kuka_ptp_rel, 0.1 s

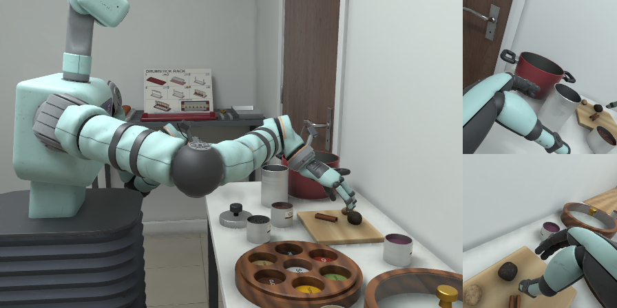R joints 72 52 -57 95 68 -111 168, 647 -235 77, 49 20 -85, 37 -93 0, 45, tips 13 11 104, 18 68 105, 3 69 105. L joints 22 14 -38 138 10 -89 134, 440 12 101, 51 -79 -36, -84 -55 2, 81, tips 13 10 103, 18 -89 104, 3 -90 105. Torso joints 220. Base. Camera 305 -1135 411, 11 97 -24, 99 -11 0

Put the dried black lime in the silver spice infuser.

R: PTP_REL {A1 -0.09, A2 -0.03, A3 -0.05, A4 -0.06, A5 -0.12, A6 0.14, A7 -0.04}
R: GRIP(45.5)
L: PTP_REL {A1 0.03, A2 -2.60, A3 -1.60, A4 -1.72, A5 -4.69, A6 -2.65, A7 2.20}
